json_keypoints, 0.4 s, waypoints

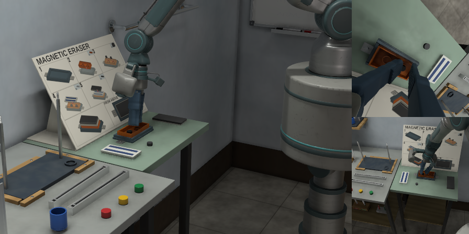R 372 536 56, -15 19 -97, -62 74 24, 20. Camera -1017 1556 691, 71 -61 -34, -65 -76 2
{"arm": {"points": [389.6, 513.0, 172.6, 384.0, 521.1, 51.3, 359.4, 550.5, 60.9]}}

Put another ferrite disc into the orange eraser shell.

{"arm": {"points": [369.5, 525.3, 172.3, 356.2, 529.3, 51.5, 320.1, 541.3, 62.3]}}
